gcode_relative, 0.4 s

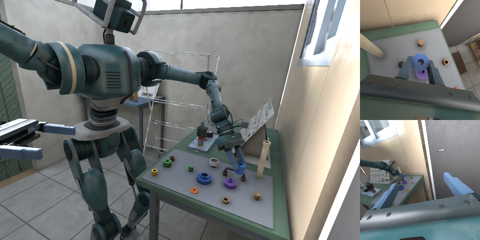R 320 -362 264, 82 57 -4, 57 -82 0, 110. L 614 129 90, 61 -23 -76, -33 -94 2, 37. Base. Camera 759 -516 458, -53 79 -31, 82 57 7

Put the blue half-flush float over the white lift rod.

T2 G91 G1 X-59.6 Y69.5 Z28.7 A0.2 B-0.1 C-1.5 S0.0
